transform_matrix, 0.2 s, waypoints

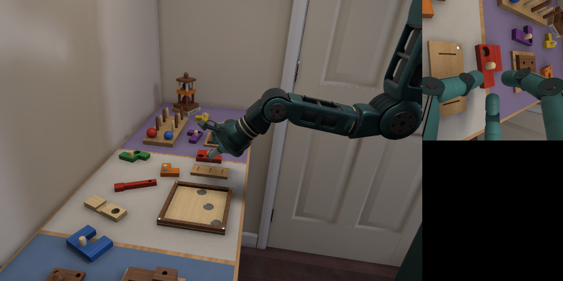R 408 267 77, 77 -9 -64, 22 -89 39, 25, tips 0 -21 152, 18 10 152, -18 10 152. Base. Camera -198 695 477, 74 -49 -45, -54 -84 4
matrix: 0.603 0.223 0.766 0.408 0.440 -0.894 -0.086 0.267 0.665 0.389 -0.637 0.077; gripper: 0.025; thumb: 0.000 -0.021 0.152; index: 0.018 0.010 0.152; middle: -0.018 0.010 0.152
base: 0.000 0.000 0.000

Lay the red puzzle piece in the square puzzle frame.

matrix: 0.587 0.219 0.779 0.410 0.447 -0.890 -0.087 0.264 0.675 0.399 -0.621 0.077; index: 0.019 0.010 0.152; middle: -0.019 0.010 0.152
base: 0.000 0.000 -0.001
